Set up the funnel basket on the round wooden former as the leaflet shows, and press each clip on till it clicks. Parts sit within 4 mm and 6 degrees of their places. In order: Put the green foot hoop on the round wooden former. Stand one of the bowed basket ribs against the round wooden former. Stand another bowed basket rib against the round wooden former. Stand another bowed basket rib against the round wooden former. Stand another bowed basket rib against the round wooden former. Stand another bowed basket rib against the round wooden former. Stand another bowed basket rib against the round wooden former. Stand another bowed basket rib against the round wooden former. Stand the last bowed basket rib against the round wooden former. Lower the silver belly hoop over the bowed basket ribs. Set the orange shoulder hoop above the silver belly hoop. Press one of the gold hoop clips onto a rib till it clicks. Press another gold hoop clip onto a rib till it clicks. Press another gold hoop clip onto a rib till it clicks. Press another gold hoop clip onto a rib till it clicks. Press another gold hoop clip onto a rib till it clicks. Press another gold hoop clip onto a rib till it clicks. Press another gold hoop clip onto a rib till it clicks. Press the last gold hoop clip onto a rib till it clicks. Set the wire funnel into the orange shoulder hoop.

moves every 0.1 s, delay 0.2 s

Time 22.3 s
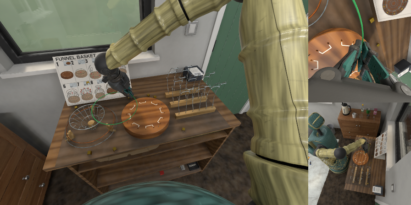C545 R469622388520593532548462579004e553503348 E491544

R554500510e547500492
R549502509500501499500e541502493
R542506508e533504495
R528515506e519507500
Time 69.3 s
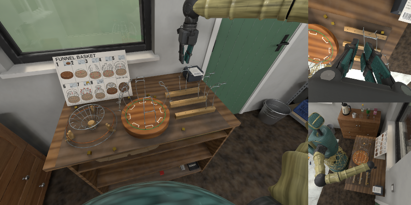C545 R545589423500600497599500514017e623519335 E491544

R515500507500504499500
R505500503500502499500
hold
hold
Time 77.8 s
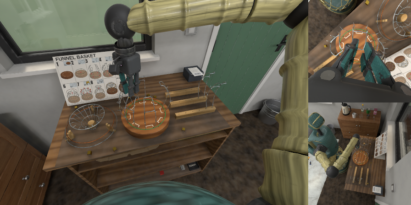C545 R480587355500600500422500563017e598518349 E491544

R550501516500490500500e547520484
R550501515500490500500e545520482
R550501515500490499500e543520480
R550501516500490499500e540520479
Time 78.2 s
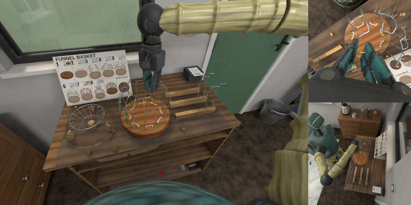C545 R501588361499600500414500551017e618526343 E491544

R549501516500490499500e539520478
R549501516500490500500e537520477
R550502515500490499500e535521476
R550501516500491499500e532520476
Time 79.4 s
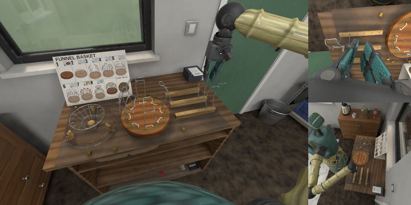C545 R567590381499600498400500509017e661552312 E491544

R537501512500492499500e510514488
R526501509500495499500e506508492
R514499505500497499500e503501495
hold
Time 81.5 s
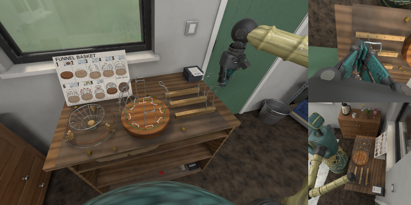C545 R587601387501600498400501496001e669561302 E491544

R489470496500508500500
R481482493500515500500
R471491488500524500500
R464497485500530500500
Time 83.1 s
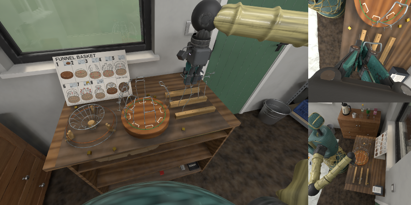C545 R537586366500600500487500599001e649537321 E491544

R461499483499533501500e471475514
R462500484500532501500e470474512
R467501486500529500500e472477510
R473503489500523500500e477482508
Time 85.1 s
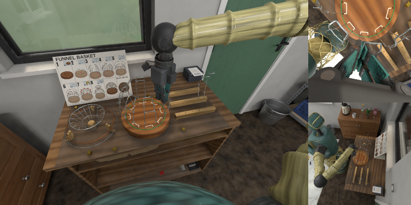C545 R509599354500600499567501574001e626521334 E491544

hold
hold
R499500500500500500510
R500500500500500500508
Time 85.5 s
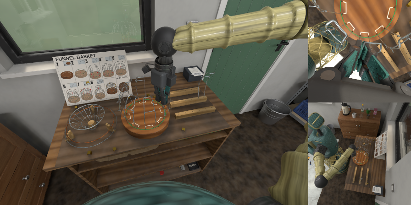C545 R509601354500600499567501574001e626522335 E491544

hold
hold
R499494499
R499486499
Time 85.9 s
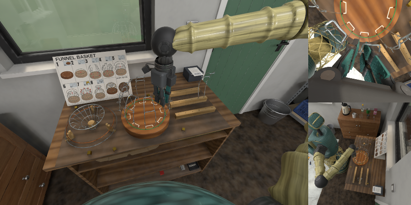C545 R509601354500600499567501574014e626522335 E491544

R500477500
R501470501e502491492
R506473505500502500503e506495492
R514484511500505500500e511501491
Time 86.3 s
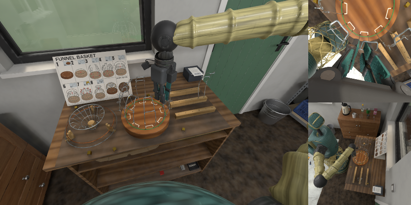C545 R509595354500600499567501574014e626520333 E491544

R524494519500508500500e517508490
R534499527500511499500e523513488
R540501532500512499500e525515486
R542502533500513499500e525515485
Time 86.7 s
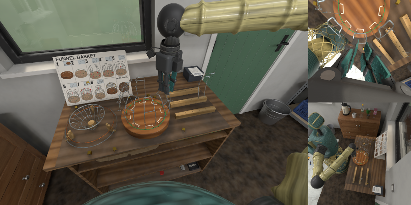C545 R515587358500600499572501569017e632520329 E491544

R542501534500514499500e524515486
R543501534500514499500
R543502534500513499500
R542501534500513499500e516512489
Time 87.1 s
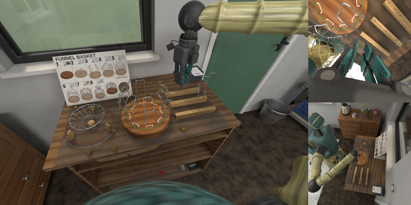C545 R533588373500600498584501554017e642527323 E491544

R542501534501514499500e514513491
R543502534501514499500e512512492
R543502534500514499500e510509493
R542501534500514499500e508508495
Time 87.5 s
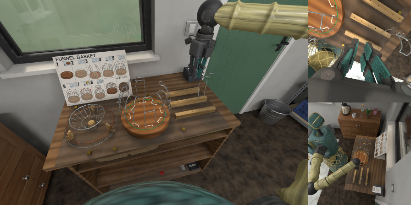C545 R552588387500600498593501536017e649533318 E491544

R541501533500513499500e505507498
R539501531500512499500e504506498
R532501525501510499500e502504499
R522501518501507499500e501502500
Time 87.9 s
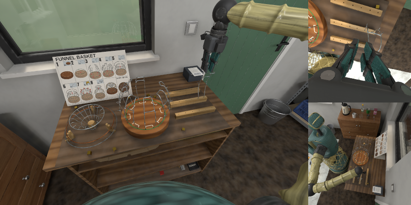C545 R570589401500600497599501516017e653537316 E491544

R512500510501504499500
R504499504
hold
hold
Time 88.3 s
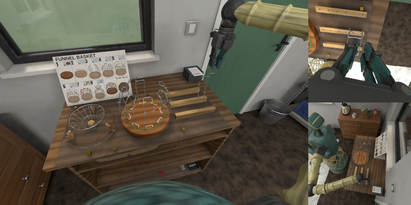C545 R581590410500600497600500505017e654538315 E491544

hold
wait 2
R498499500
hold
hold
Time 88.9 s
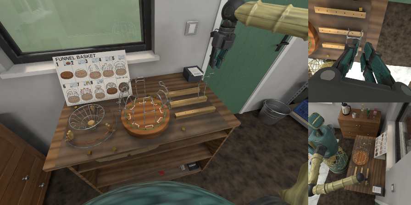C545 R581590410500600498600500505017e654538315 E491544

hold
R500507499500501499500
R500515499
R500521500
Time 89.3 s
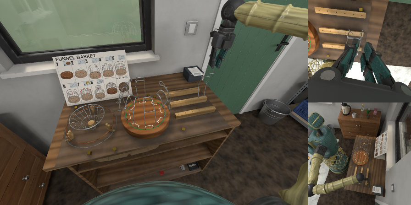C545 R581590410501600498600499505017e653538316 E491544

R500524499
R500522499e503511502
R500516499e502508502
R500508499e500502501
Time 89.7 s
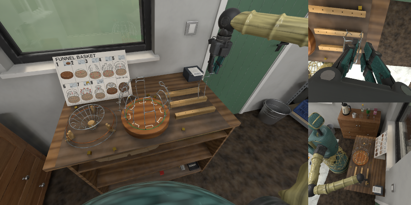C545 R581599410501600497600499504017e654540316 E491544

R499502499e500501500
R498499499500500500500
R499500500500500500483
hold
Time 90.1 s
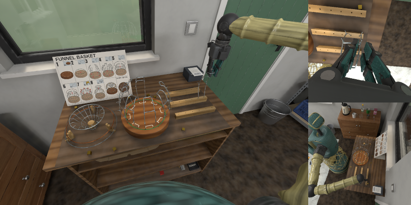C545 R581602410501600497600499504017e655542316 E491544

hold
hold
R499497499
R499490500
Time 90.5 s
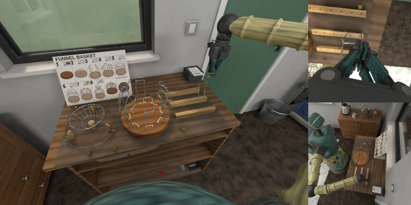C545 R581603410501600497600499504001e655542316 E491544

R499480500
R497469500
R494463499500502500500e494487501
R484470496500505500500e492488504
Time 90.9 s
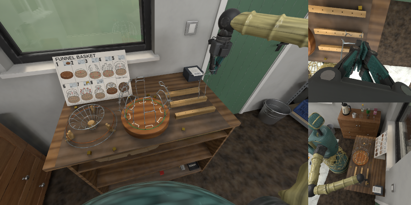C545 R581597410501600497600499504001e654540316 E491544

R474483494500508500500e489488507
R461492490500511500500e485486510
R450497487500514500500e482484513
R446499486500516500500e479483515
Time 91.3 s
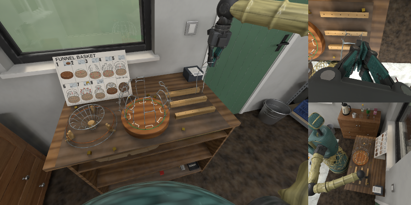C545 R573586408501600497600499495001e651535317 E491544

R445500485500516500500e477483515
R446500486501516501500e475483515
R446500486501517501500e473481515
R445499485500517501500e470480515
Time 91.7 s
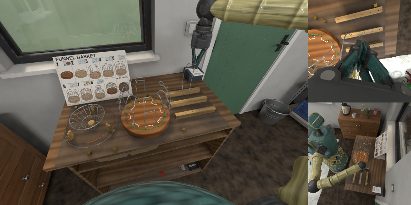C545 R550586402501600498596498472001e642527323 E491544

R444500485500516501500e468481515
R445500486500516501500e466481515
R447500486500516500500e465481514
R454501488501514500500e468484512
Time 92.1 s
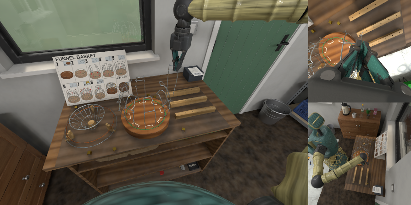C545 R527586396501600499586499449001e629519330 E491544

R463504490501511501500e475489509
R477509494500507501500e485495507
R490513498500503501500e493501506
R497509500500501501500e499503503
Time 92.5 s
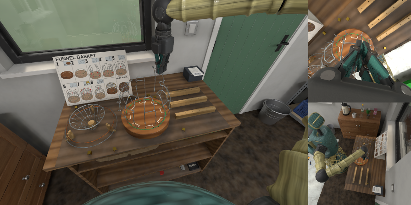C545 R509587392501600500575499434001e615512336 E491544

hold
hold
hold
R499503499
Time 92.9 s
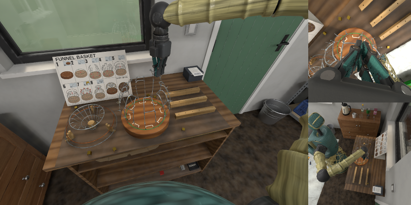C545 R507591391500600500574500433001e613512337 E491544

R500507497501500499500
R500508497
R499508499
R500511500
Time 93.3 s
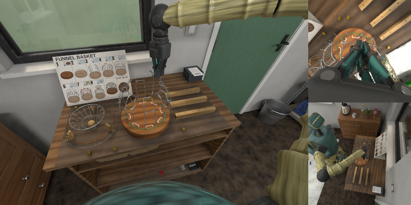C545 R507593391501600500574500433001e612512337 E491544

R500514500
R500515500e502508505
R500513500
R500508500
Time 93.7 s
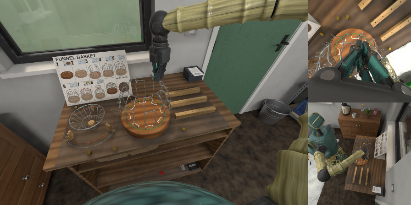C545 R507598391501600501574500433001e612513338 E491544

hold
hold
R499499499500500500510
R499500500500500500508
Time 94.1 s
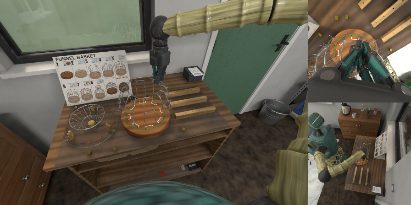C545 R507601391501600500574500433001e612515340 E491544

R500500500
hold
R500498499
R499491500
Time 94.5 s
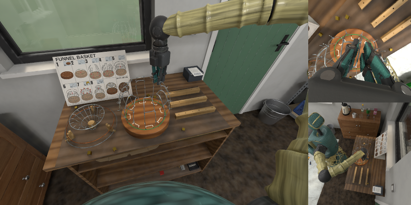C545 R507601391501600500574500433014e612515339 E491544

R499482500
R499473499e500492494
R497470500499501500496e498492495
R490478503498504499500e487490500
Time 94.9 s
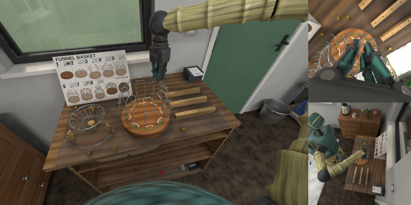C545 R507596391501600501574500433014e612513338 E491544

R480488505497508497500e473489507
R466495508496513495500e457490515
R456499511494517495500e445491519
R451500512493520495500e439494520
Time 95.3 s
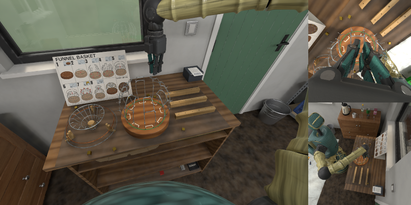C545 R501587392503600497568496426010e607509338 E491544

R450501513492521495500e439499519
R450501512492521496500e440504518
R449503511491521497500e443509517
R451511508491523497500e448514517
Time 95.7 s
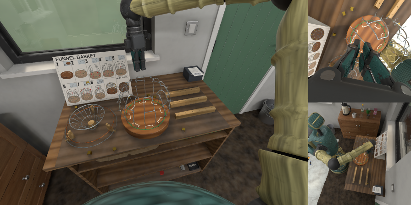C545 R480587398508598484542482411010e582506347 E491544

R454521503490524498500e455519517
R460532497490523499500e468523516
R467539492490522500500e479525515
R471543490491522502500e488525514
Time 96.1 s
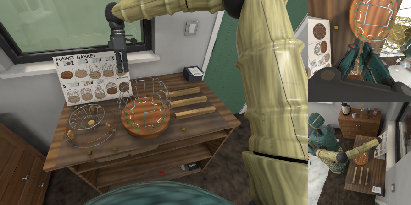C545 R460593400504594468509467406010e559512354 E491544

R473544489491522502500e493526513
R474544487491521503500e491519509
R474545488491521504500e484508503
R476545489492520504500e478500498
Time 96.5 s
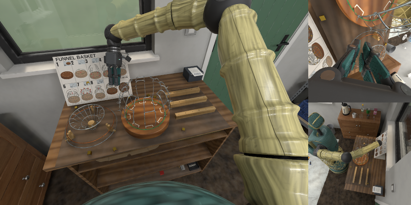C545 R446612396491589455480454414010e550523361 E491544

R479546490494517504500e475499497
R487546494496511503500e472499496
R495544498499506502500e476504499
R500534500
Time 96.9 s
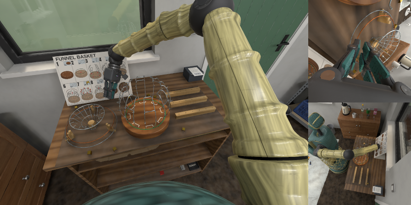C545 R436631392474582450461443427010e541525361 E491544

R502523500501501500500
R501511499
R500503499500500500500
hold
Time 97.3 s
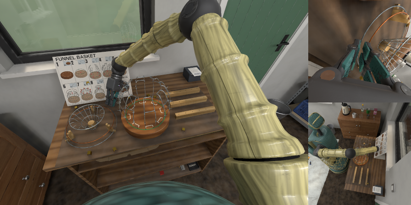C545 R436645391471582450459443429010e533529362 E491544

hold
R500500500
hold
hold
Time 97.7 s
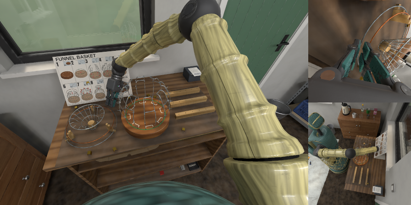C545 R436645391471582450459443429010e533529362 E491544

hold
hold
R500504496
R500507493
R498509492
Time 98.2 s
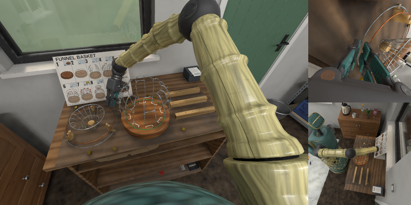C545 R436645391471582450459443429010e533529362 E491544

R497509494
R497509494
R498507495
R499504497
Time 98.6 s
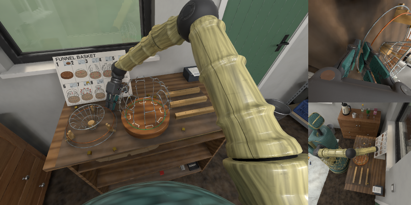C545 R435649388471582450459443429010e533530362 E491544

hold
hold
R500500500500500500490
hold
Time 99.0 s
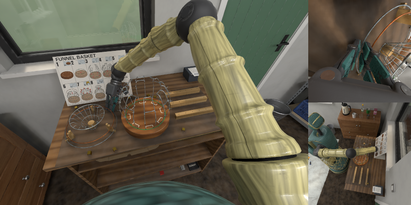C545 R435650387471582450459443429010e532531362 E491544

hold
hold
R500499501498500502500
R500498503493500505500
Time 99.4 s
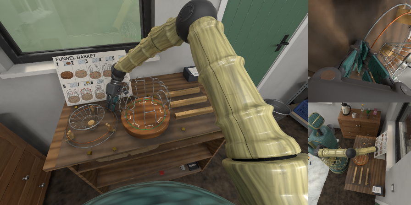C545 R435650387471582450459443429003e532531362 E491544

R501495504488500507500
R501491504485500509500e522533515
R501486501486500508500e522528512
R499480498489500507500e515516507
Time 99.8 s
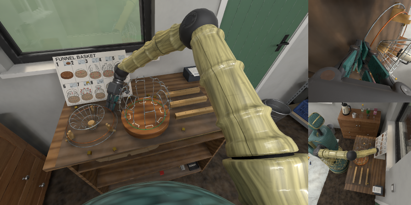C545 R435649388466573441464432437003e536537365 E491544

R498475496491500505500
R497474494491500505500
R496475494491500505500
R497476494491500505500
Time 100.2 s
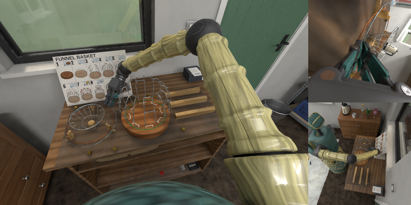C545 R434640387460559430471419449003e543544368 E491544

R496475493490500506500
R496475492490500506500e510510504
R497477494489500506500
R498480497488500507500
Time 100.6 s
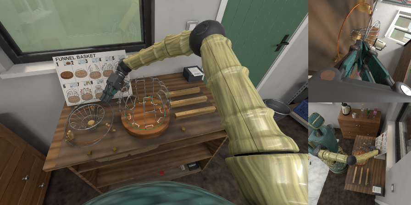C545 R433629385455546423477411460002e546545369 E491544

R499480499489500506500
R501474502493500504500
R502466503496500502500
R502461502498500501500e508487497
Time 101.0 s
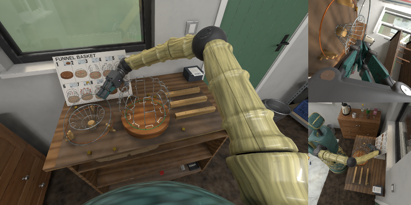C545 R432620383452530417485405474002e550550370 E491544

R501464501499500501500
R501474501499500501500
R500484501
hold
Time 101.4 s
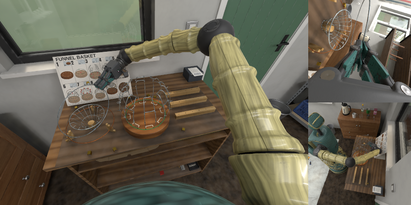C545 R433605385451527417487404476002e553544369 E491544

hold
hold
R500500499
R501499500499500501500
